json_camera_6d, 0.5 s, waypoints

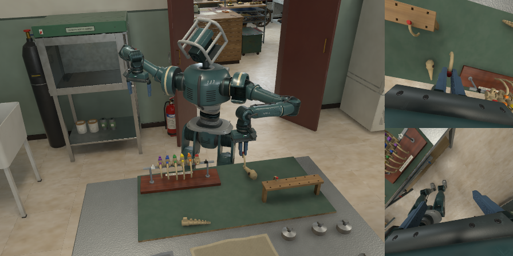R -292 -196 1733, 3 87 49, -93 -15 33, 110. L 244 120 1500, 5 89 45, -99 11 -12, 11. Base. Camera 1079, -3 -87 -49
{"right": {"position": [-0.292, -0.196, 1.733], "rotation": [-0.359, 0.466, -0.809, -0.933, -0.148, 0.329], "gripper": 0.110}, "left": {"position": [0.244, 0.120, 1.500], "rotation": [0.153, 0.441, -0.885, -0.987, 0.111, -0.115], "gripper": 0.011}, "base": [0.000, 0.000, 0.000]}

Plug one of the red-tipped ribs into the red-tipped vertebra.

{"right": {"position": [-0.292, -0.196, 1.733], "rotation": [-0.359, 0.466, -0.809, -0.933, -0.147, 0.329], "gripper": 0.110}, "left": {"position": [0.063, 0.124, 1.548], "rotation": [0.139, 0.430, -0.892, -0.989, 0.102, -0.104], "gripper": 0.000}, "base": [0.000, 0.000, 0.000]}
